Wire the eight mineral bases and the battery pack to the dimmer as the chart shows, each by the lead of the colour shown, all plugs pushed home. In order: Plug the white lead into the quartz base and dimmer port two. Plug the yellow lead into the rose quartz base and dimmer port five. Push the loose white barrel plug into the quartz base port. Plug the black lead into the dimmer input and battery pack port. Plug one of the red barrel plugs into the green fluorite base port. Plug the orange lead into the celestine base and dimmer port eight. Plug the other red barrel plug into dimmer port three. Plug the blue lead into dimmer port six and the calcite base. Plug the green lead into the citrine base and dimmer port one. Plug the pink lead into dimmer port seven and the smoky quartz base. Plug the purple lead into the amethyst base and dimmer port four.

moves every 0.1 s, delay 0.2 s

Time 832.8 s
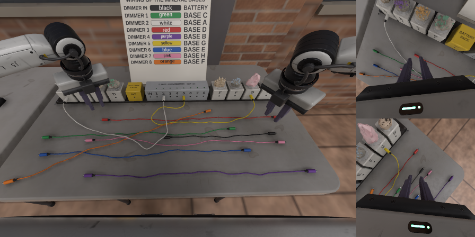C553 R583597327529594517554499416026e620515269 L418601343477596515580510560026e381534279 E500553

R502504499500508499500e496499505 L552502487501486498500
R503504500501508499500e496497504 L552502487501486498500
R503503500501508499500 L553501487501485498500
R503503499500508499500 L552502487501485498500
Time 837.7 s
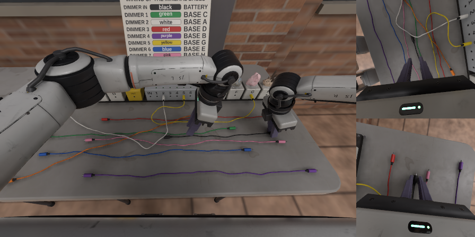C553 R597625326537593501503500400018e617527276 L509609320478597502508499600026e451539303 E500553

hold
hold
R501501500500500500481
hold
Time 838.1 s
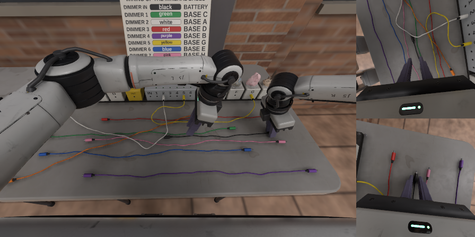C553 R596625326537593501503500400018e617527277 L509609320478597502508500600026e451539303 E500553

hold
hold
hold
hold
hold
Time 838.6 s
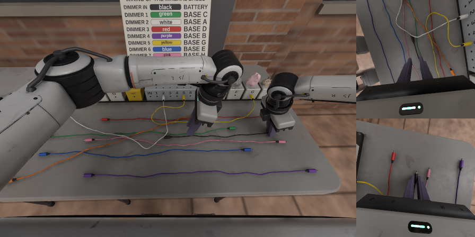C553 R596625326537593501503500400010e617527277 L509609320478597502508499600026e451539303 E500553

hold
R500496499
R501491498
R501482495
R502477490
R505476483500501500500
R509478477500503500500
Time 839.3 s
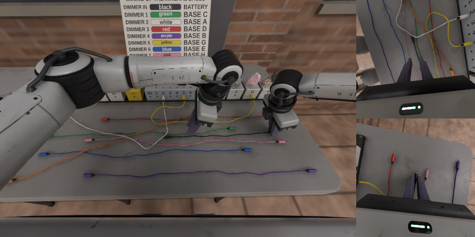C553 R596622325537593501503500400010e618526275 L509609320478597502508500600026e451539303 E500553

R513483473500505500500
R516489471499506500500
R517493471499507500500
R517496472499507500500
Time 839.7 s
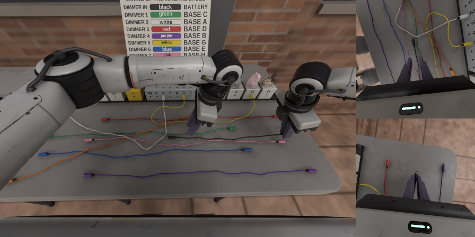C553 R600611315537593500500501400010e625524265 L509609320478597502508500600026e451539303 E500553

R514497479500506499500
R509498486500504499500
R504499493
hold
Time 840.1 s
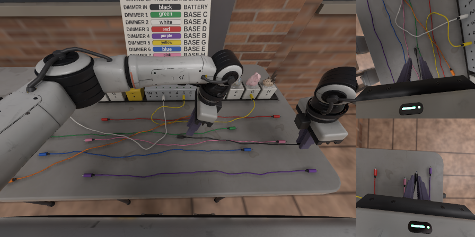C553 R607609304537593497490501401010e631526253 L509609320478597502508500600026e451539303 E500553

hold
L497505501500500500491
L493510502
L489519503499501499500
